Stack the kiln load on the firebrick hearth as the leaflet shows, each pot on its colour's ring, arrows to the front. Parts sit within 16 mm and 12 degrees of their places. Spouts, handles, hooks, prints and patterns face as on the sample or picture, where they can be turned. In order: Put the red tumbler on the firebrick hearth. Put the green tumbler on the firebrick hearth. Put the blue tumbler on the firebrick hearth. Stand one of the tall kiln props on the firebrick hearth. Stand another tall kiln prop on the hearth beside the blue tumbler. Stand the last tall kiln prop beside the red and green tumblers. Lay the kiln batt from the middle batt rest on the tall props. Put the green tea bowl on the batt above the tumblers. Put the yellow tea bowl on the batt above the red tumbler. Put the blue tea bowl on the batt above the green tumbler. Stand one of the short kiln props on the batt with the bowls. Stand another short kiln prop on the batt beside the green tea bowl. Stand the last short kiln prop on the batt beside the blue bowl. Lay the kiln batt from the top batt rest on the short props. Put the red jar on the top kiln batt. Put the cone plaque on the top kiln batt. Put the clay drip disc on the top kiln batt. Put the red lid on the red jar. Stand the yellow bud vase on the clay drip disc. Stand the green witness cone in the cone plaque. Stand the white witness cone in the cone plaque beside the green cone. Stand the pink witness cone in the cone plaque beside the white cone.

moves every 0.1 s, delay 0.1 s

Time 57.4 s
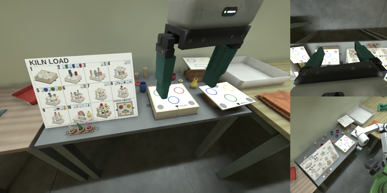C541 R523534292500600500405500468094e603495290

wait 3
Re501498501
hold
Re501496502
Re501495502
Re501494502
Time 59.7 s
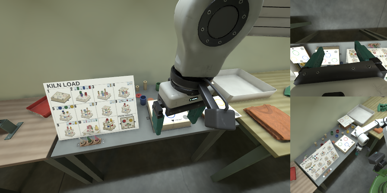C541 R523566292500600500405500468094e605512296

Re500491503
Re500491503
Re500490503
Re500490503
Re500490503
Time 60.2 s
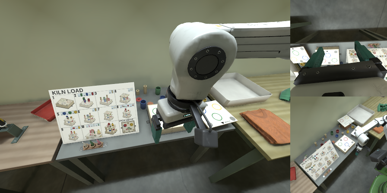C541 R523579292500600500405500468094e605518298

Re499490503
Re499490502
R500499500e499492502
Re499493502
Re500492501
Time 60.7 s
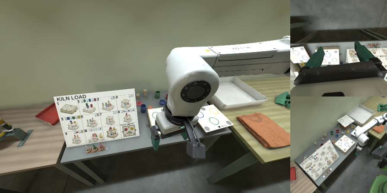C541 R523590292500600500405500468094e605525299

Re499494501
Re499496501
Re499495501
hold
Re499496501
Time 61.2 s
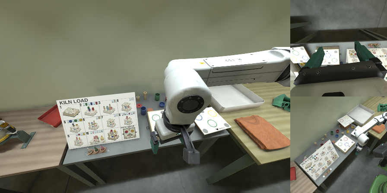C541 R523596292500600500405500468094e604528299

R500498500
hold
hold
hold
hold
hold
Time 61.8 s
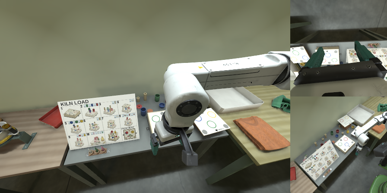C541 R523598292500600500405500468094e604529300

B501500500
B503501500
R500500500 B507502500
B511504500
B515505500
B518505500
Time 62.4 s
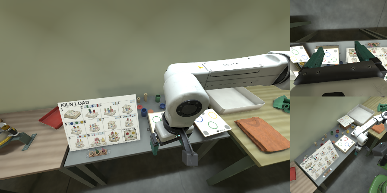C541 R523598292500600500405500468094e604530300

B521506500
B524508500
B527509500
B530509500
B533509500
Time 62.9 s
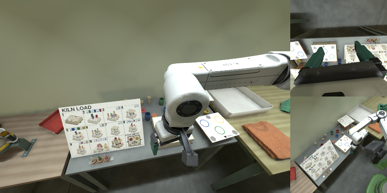C541 R523598292500600500405500468094e603530301

B535510500
B536511501
B537512501
B538512500
B539512500
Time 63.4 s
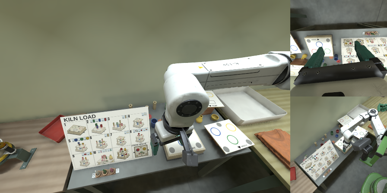C541 R523598292500600500405500468094e603530301

B540512500
B540512500
B539512500
B538512500
B537512500
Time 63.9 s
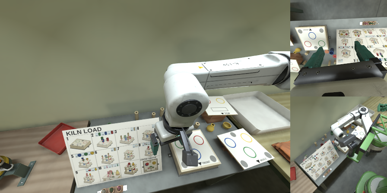C541 R523598292500600500405500468094e603529301

B536511500
B534510500
B532510501
B529509501
B527508500
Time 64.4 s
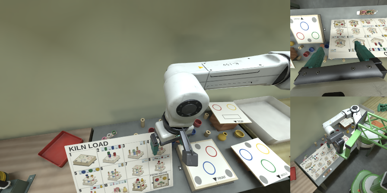C541 R523598292500600500405500468094e603529301

B524507500
B521507500
B518506500
B514504500
B510503500
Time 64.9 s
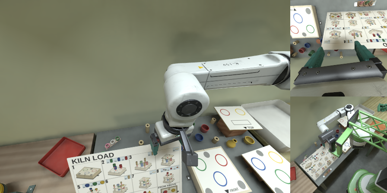C541 R523598292500600500405500468094e604529300

B507502500
hold
hold
hold
hold
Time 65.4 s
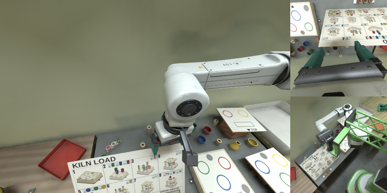C541 R523598292500600500405500468094e604530300

R500501504500503500470
R500503508501507500500
R501505514502512499500
R501507520503516499500
R500508523503518499500
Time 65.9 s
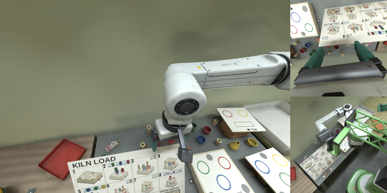C541 R523600297501600502402501481089e604530300

R500508523503519499500
R501508523503519499500
R501508523503519500500
R501510524503519500500
R501512524503519499500
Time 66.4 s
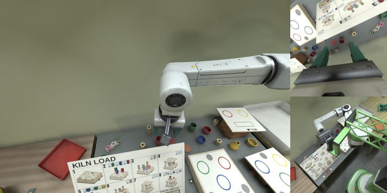C541 R523604309504600506401502516064e602532301

R501517523503519499500
R501523523503519499500
R501529523503519499500
R501532523503519499500
R501534523503519499500e490524503
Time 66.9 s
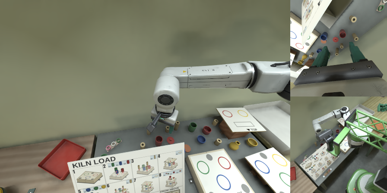C541 R523617322508599509414503550064e597540303

R501534523503518499500
R501537522503518500500
R501541521503517500500
R500547514503512499500
R500551507502506499500
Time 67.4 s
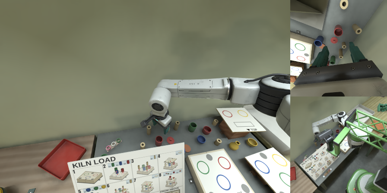C541 R524638334513599510435501576064e590554304

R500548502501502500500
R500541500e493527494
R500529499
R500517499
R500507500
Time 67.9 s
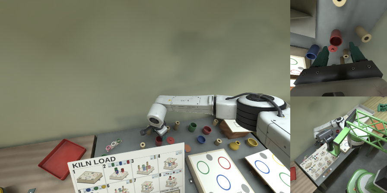C541 R524659335514598511438500578064e585566302

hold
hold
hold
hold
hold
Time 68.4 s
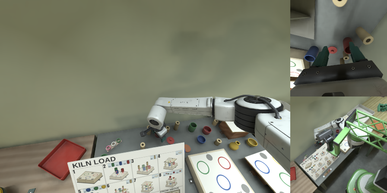C541 R524660335514598511438500578064e585566302

R500499500
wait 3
R500499501500502502500
R500499502499505504500
R500498504499510507500
R500498506499513509500
R500498506498515511500
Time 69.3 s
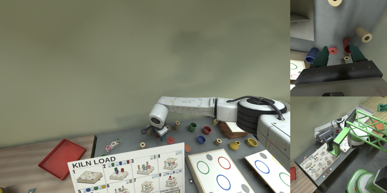C541 R524660336507599509446497584064e589568300

R500497507498516512500
R500497507499516512500
R500497507499515511500
R500498507498515511500
R499499507498516511500
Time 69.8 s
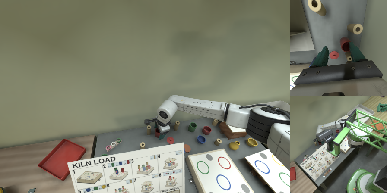C541 R524658340488599506474491596064e597573294

R500500507499516511500
R500500508499515512500
R500501508499515512500
R500501508498516511500
R500500508498516511500
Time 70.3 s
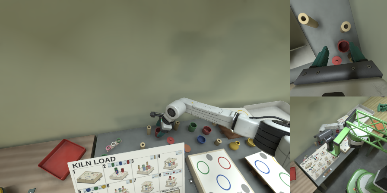C541 R523659344469595509505492600064e602580287

R500500508499515511500
R500500507499515511500
R500502507499513510500
R501510506499510507500
R500519503499507505500
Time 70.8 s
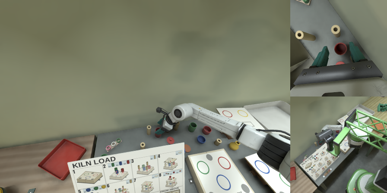C541 R524660349455588517532498595064e604588280

R500526501
R500529500500501500477
R500525500
R500517499
R501507500
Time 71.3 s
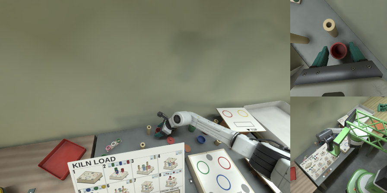C541 R524672349454587518537500593064e600594278

R500502500
R500500500
hold
hold
hold
R501492499e504501497
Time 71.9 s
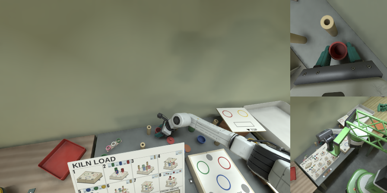C541 R524674349454587518537500593050e599594277

R504483498e510497496
R514474493e522491492
R526469486e533488484
R536470480e538489476
R540474477e538489471
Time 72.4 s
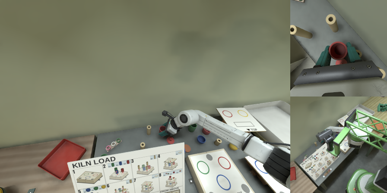C541 R532663345454587519537500593050e608591273

R542479475e536490467
R544482475e533490465
R545486474
R546491474
R547496473
